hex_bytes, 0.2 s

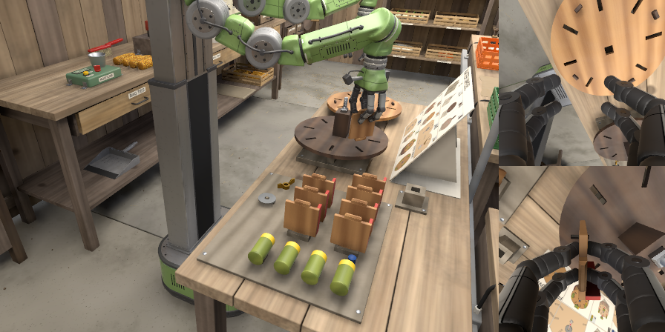R 340 436 1006, -1 100 0, -36 0 93, 1, tips 18 -7 146, 18 10 145, -18 8 145, -18 -9 145. L 429 388 1509, -10 99 -9, 69 0 -72, 50, tips 18 33 147, 18 -33 147, -18 -33 147, -18 33 147. Base. Camera 1414, 1 52 86, 100 -1 0

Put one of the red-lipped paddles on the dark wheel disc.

6A495E8007FB7F463AFFF8008008008008008008008008008008008008067FF8018008008009A1800800800800800800800800800800800800800800800
